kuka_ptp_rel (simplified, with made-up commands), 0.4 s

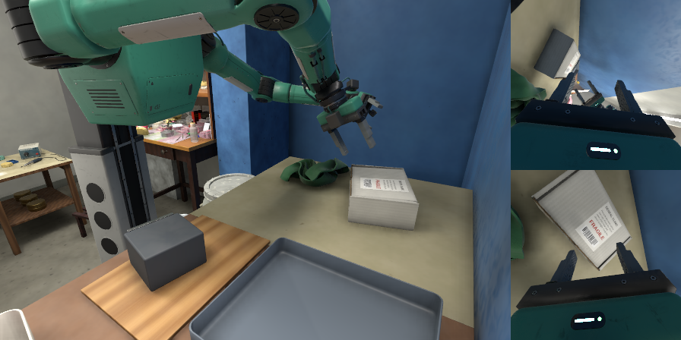R joints 96 3 -112 93 -117 70 -144, 607 98 175, 49 0 -87, 78 -44 44, 70. L joints 34 57 -33 69 145 -66 15, 666 419 196, 40 -90 -17, 33 -2 94, 70. Torso joints 698. Base. Camera 571 -653 396, -29 88 -37, 95 30 -3

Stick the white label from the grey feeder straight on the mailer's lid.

R: PTP_REL {A1 2.15, A2 2.72, A3 0.77, A4 4.10, A5 1.03, A6 1.13, A7 0.34}
L: PTP_REL {A1 0.06, A2 -0.09, A3 0.00, A4 -0.26, A5 0.01, A6 -0.17, A7 -0.07}
